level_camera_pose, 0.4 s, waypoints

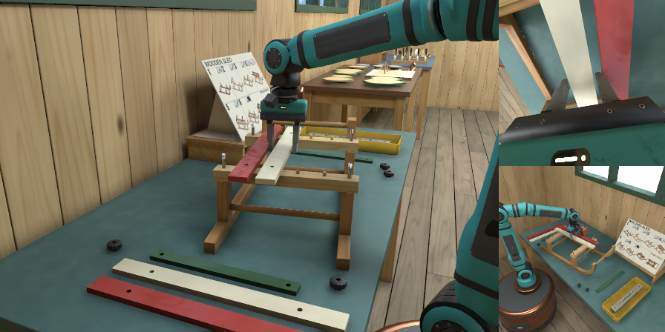R 85 313 1052, 0 100 0, -97 0 23, 50. Camera 482, 0 33 95, 100 0 0
R521578513500600500403500523050

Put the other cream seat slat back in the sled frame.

R521577513500600500403500523056
